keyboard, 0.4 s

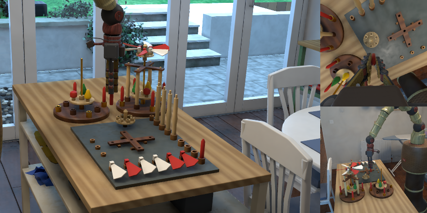R -152 593 1848, 1 100 -1, -1 -1 -100, 12. Base. Camera 1561, 2 33 94, 100 -5 0

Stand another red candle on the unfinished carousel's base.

> a76 f23 w59 q9 x4
